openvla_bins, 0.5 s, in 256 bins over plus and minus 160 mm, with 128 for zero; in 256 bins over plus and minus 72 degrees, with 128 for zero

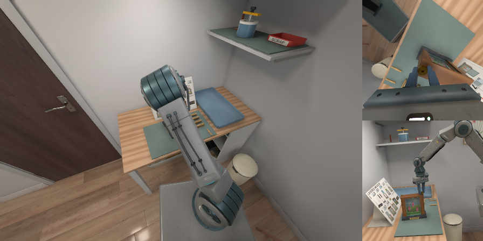R -45 -17 822, 0 66 75, -86 -38 34, 25. Camera 810, 0 -67 -74

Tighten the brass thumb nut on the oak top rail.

128 128 128 127 162 167 0
